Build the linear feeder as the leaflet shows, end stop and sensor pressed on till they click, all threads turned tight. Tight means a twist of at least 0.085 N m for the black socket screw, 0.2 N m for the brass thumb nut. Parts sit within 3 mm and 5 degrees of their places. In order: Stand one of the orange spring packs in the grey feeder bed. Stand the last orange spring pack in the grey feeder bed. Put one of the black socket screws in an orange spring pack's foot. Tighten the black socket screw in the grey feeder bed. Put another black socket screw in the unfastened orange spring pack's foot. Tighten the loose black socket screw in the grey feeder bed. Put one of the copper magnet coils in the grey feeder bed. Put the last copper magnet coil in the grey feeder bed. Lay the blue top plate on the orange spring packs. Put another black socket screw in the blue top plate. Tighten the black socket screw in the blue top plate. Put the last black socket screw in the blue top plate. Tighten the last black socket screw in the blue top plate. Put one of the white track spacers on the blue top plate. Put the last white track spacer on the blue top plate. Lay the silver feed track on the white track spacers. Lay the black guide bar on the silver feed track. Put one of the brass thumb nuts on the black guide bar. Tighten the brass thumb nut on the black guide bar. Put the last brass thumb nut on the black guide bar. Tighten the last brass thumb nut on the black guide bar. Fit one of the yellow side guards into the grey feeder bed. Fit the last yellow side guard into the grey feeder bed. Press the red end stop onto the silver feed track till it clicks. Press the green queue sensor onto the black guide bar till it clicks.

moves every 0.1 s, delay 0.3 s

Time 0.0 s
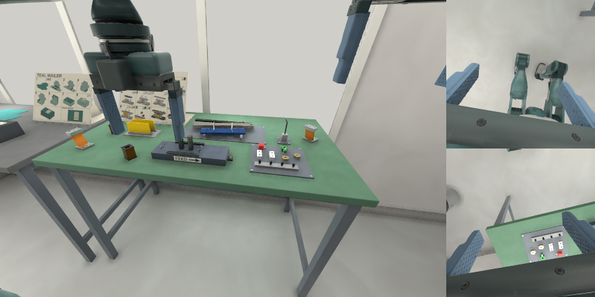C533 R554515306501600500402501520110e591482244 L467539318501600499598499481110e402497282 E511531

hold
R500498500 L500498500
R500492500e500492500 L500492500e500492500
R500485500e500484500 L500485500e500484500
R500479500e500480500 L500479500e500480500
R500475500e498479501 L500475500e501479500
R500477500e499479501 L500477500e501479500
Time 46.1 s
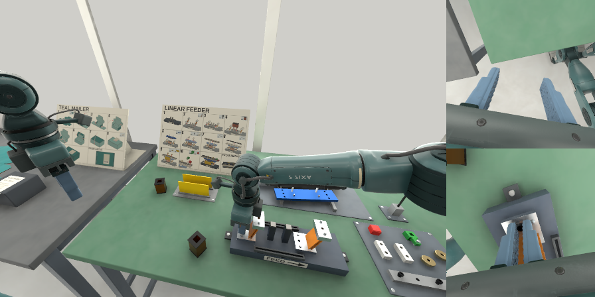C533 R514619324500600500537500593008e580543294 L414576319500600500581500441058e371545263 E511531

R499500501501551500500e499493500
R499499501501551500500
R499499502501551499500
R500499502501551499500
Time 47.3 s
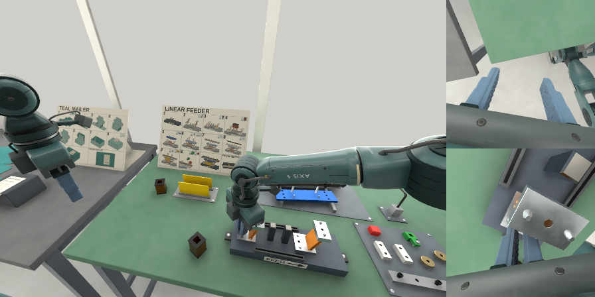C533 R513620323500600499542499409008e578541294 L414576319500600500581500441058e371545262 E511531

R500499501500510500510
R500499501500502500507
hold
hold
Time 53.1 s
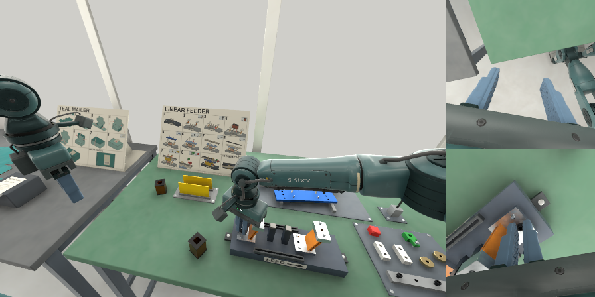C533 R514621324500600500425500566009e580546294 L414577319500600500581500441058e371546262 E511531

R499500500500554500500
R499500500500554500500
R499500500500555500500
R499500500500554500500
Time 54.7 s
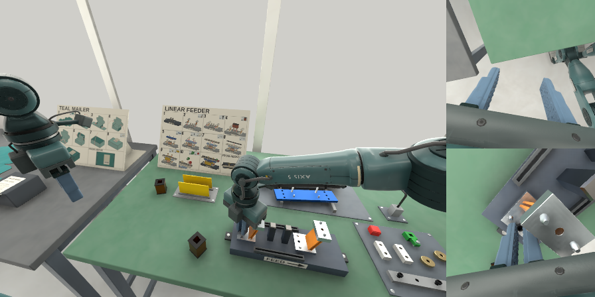C533 R513620323500600499563499422009e579542294 L414576319500600500581500441058e371545262 E511531

R500499500500531500500
R500499500500511500510
R500499500500502500507
hold
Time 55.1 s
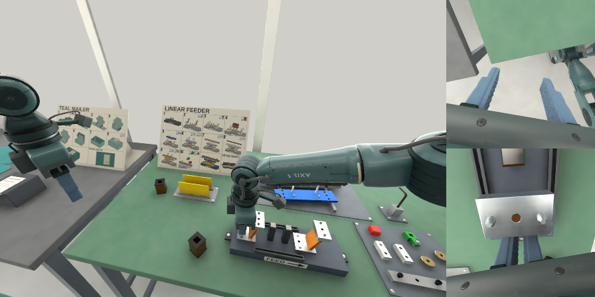C533 R513620324500600500492500400009e578539294 L414576319500600500581500441058e371545262 E511531

hold
R500500500500496500500
R500500500500477500500
R500501500500457500500
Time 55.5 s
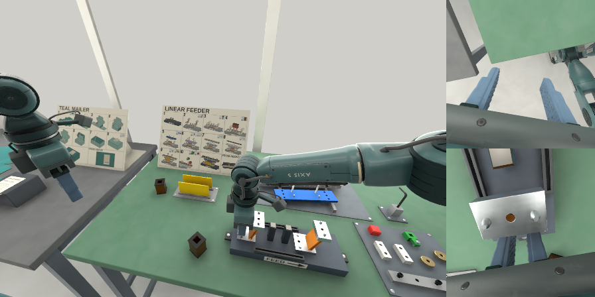C533 R513620324500600500488500401016e578539294 L414576319500600500581500441058e371545262 E511531

R500501500499449500500
R500500500499447500500
R500499500500447500500
R500500500500447500500
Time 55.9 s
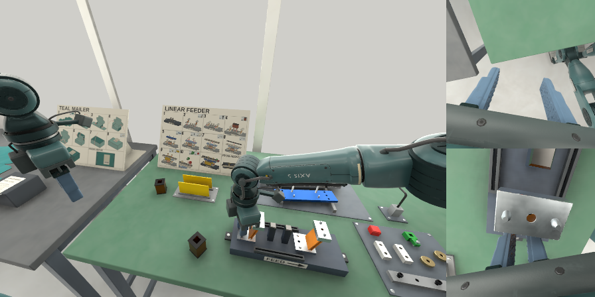C533 R513620324500600500531500405016e578540294 L414576319500600500580500441058e371545262 E511531

R500500500500447501500
R500500500500447501500e500499500
R501500500500447500500
R500500500500447500500
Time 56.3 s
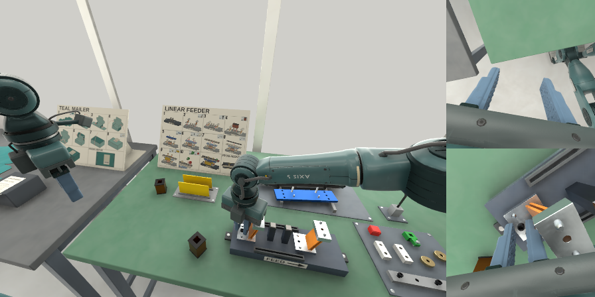C533 R513620324500600499590500457016e579542294 L414576319500600500581500441058e371545262 E511531

R500500500500447501500
R500500500500447501500
R500500500500447500500
R500500500500447500500
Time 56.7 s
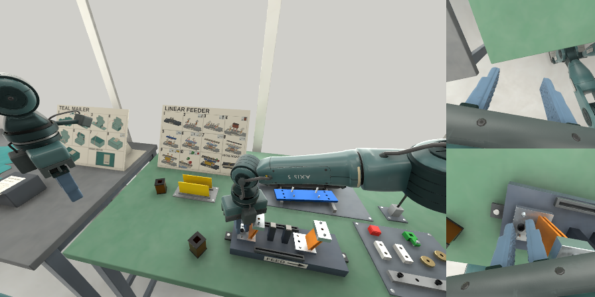C533 R513620324500600500593500536016e579542294 L414576319500600500581500441058e371545262 E511531

R500500500500447500500
R500501500499447500500
R500501499499448500500
R500500500500447501500e500498500
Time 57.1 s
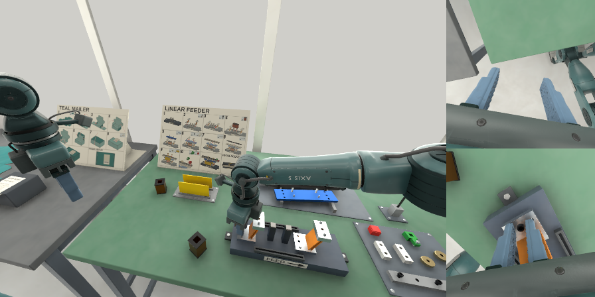C533 R513620324500600500539500592016e580544294 L414576319500600500581500441058e371545262 E511531

R500499500500447501500
R500500500500447500500
R500501500500447500500
R500500500500447500500
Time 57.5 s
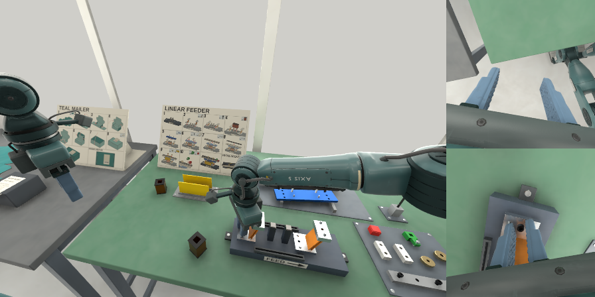C533 R513620324500600500461500592016e580545294 L414576319500600500581500441058e371545262 E511531

R500499500500447500500
R500500500499447500500
R500500500499447500500
R500500500500447501500
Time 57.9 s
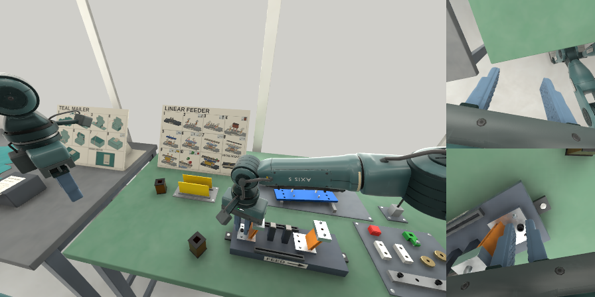C533 R513620324500600500406500535016e580545294 L414576319500600500580500441058e371545262 E511531

R500500500500447501500
R500500500500450500500e500499500
R500500500500461500500
R500500500500476500500
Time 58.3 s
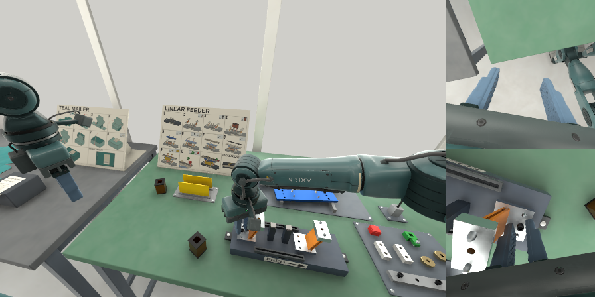C533 R514620324499600500410499457016e581547293 L414576319500600500581500441058e371545262 E511531

R500501500500489500500
hold
hold
R500500500500500500485
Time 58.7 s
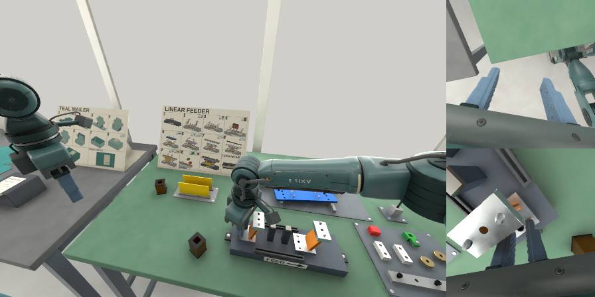C533 R514621324500600500442500419016e581547293 L414577319500600500581500441058e371545262 E511531

hold
hold
hold
hold
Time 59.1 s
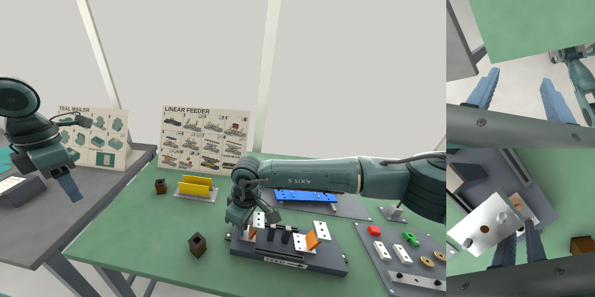C533 R513621324500600500443500418010e581547293 L414577319500600500581500441058e371545262 E511531

hold
R500500500500523500500
R500500500500546499500
R500500500500553499500
R500499500500554500500e499495500
R500499500500555500500
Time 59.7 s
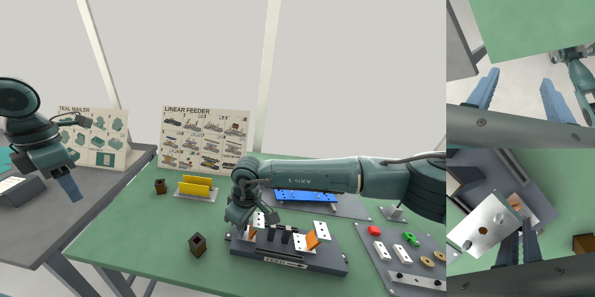C533 R513621324500600500432500427008e581547293 L414577319500600500581500441058e371545262 E511531

R500499500500554500500
R500499500500554500500
R499499500500554499500
R499499500500554499500
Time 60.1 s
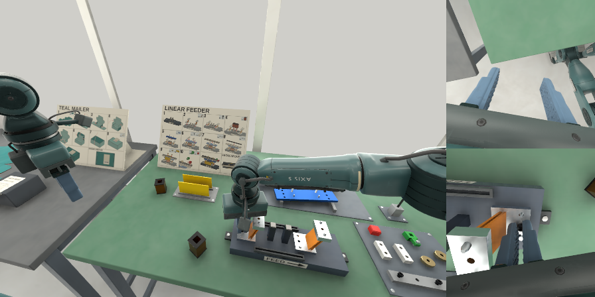C533 R514620324500600500400500500008e580545294 L414576319500600500581500441058e371545262 E511531

R499499500501554500500
R499499500501555500500
R499499500500555500500
R499499500500554500500
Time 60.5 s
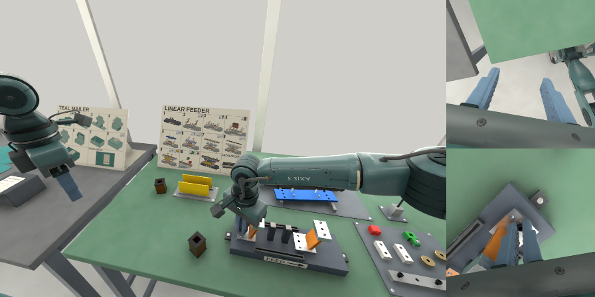C533 R514620324500600499432501573008e580545294 L414576319500600500581500441058e371545262 E511531

R499499500500554499500
R499499500500554499500e498493500
R499499500501555500500
R499499500501554500500
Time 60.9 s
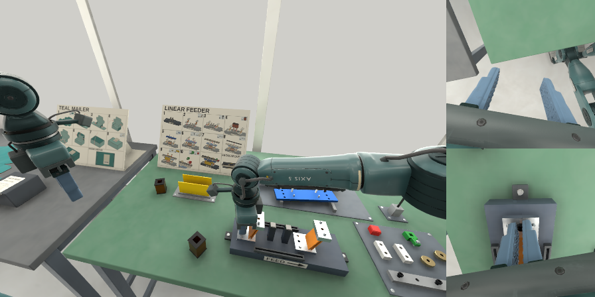C533 R514620324500600500508501600008e580545294 L414576319500600500580500441058e371545262 E511531

R499499500500554500500
R499499500500554500500
R499499500500555500500
R500499500500555499500
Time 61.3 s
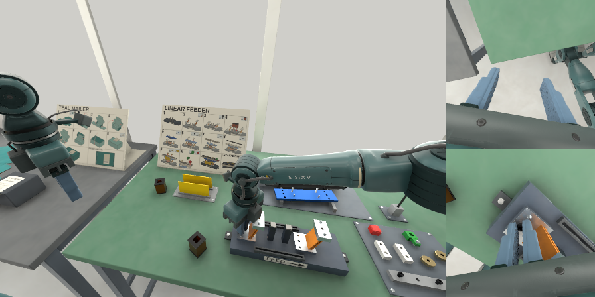C533 R514620323500600500579500562008e579543294 L414576319500600500581500441058e371545262 E511531

R500499500500554499500
R500499500501554499500
R500499500501555500500
R500499500500555500500
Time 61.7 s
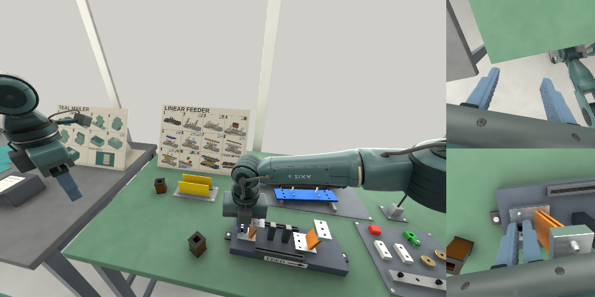C533 R513620323500600499599500484008e579542294 L414576319500600500581500441058e371545262 E511531

R500498500500554499500
R500498500500554499500e495492501
R500498500500550500500
R500498500500531500500
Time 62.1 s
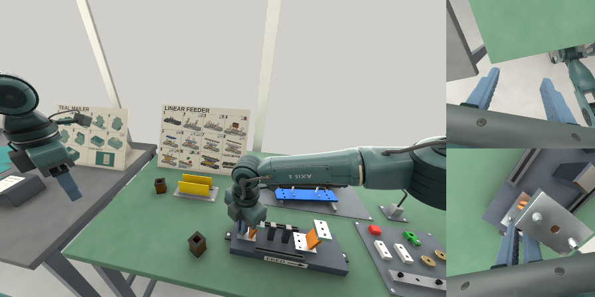C533 R513620323499600500555500416008e579541294 L414576319500600500581500441058e371545262 E511531

R500498500500511500510
R500498500500502500507
hold
hold
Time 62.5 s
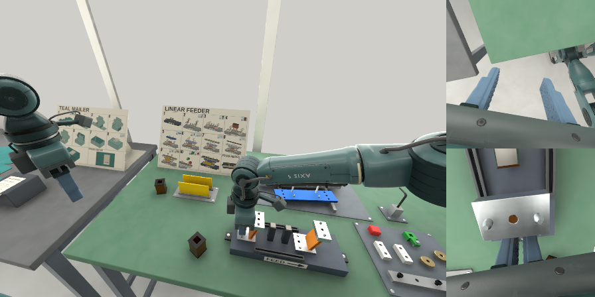C533 R513621323500600500490500400008e578539294 L414577318500600500580500441058e371545262 E511531

R500501500500496500500
R500501500500477500500
R500501500500458500500
R500500500500449500500
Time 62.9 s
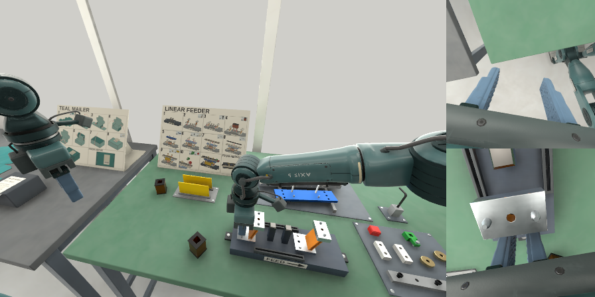C533 R513620324499600500489500401015e578539294 L414577319500600500580500441058e371545262 E511531

R500500500500447500500
R500500500500447500500
R500500500500447500500
R500500500500447500500
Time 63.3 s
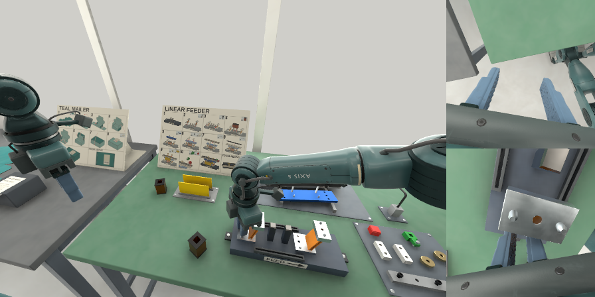C533 R513620324500600500541500409015e579541294 L414577319500600500581500441058e371545262 E511531

R500500500499447500500
R500500500499447500500
R500500500500447501500e500499500
R500500500500447501500
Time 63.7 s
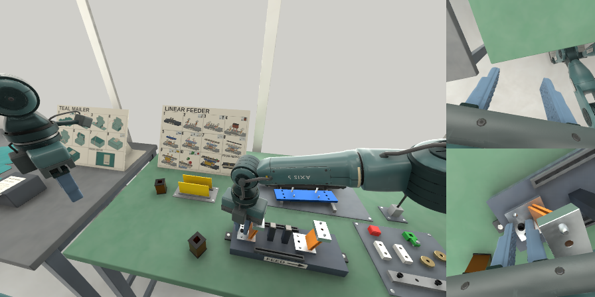C533 R513620324500600500594500467015e579543294 L414576319500600500581500441058e371545262 E511531

R500500500500447500500
R500500500500447500500
R500500500500447500500
R501500500500447501500
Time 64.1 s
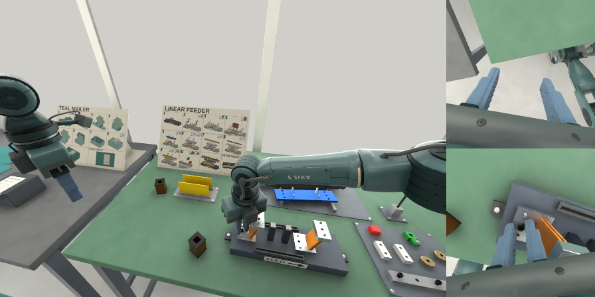C533 R513620324500600500589500545015e579543294 L414576319500600500581500441058e371545262 E511531

R500500500499447501500
R500500500499447500500
R499500500500447500500
R500500500500447501500
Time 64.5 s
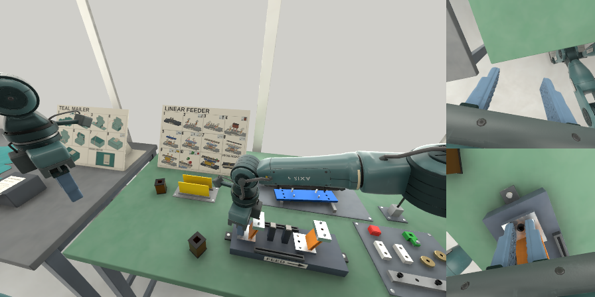C533 R514620324500600500529500596015e580544294 L414576319500600500581500441058e371545262 E511531

R500500500500447501500e500498500
R500500500500447500500
R500500500500447500500
R500500500500447500500
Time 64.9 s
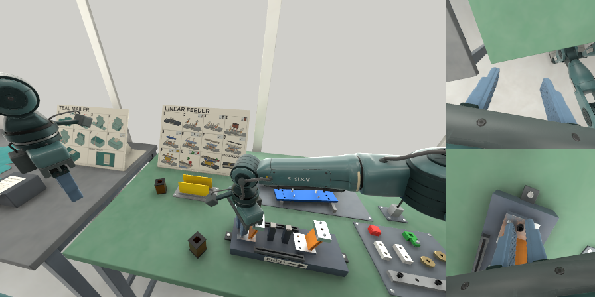C533 R513620324500600500451500587015e580546294 L414576319500600500581500441058e371545262 E511531

R500500500500447500500
R500500499499448500500
R500500500499447500500
R500500500500446501500
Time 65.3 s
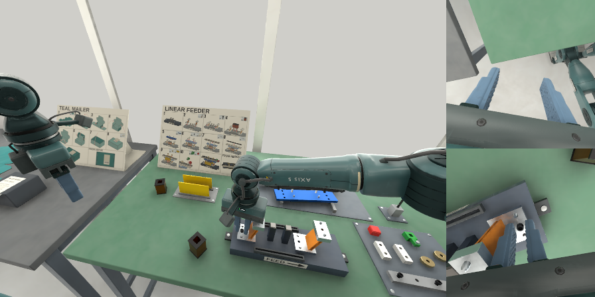C533 R513620324500600500403500525015e580546294 L414577319500600500580500441058e371545262 E511531

R500500500500449501500
R500501500500462500500
R500501500500477500500
R500500500500488500500
